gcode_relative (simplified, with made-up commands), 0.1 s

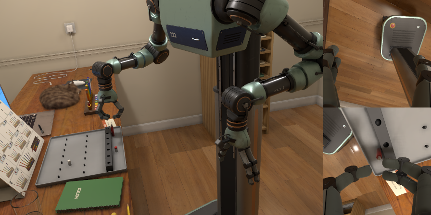R 320 -359 844, 0 0 -100, 78 -62 0, 16, tips 0 -17 130, 12 16 131, -12 15 130. L 130 259 841, 0 0 -100, 0 -100 0, 126, tips 0 75 145, 12 -74 147, -12 -74 147. Base. Camera 698 873 1429, -42 -81 -40, -86 50 -9

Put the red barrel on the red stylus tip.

T1 G91 G1 X0.8 Y0.0 Z-7.8 A0.0 B0.0 C0.0 S15.8
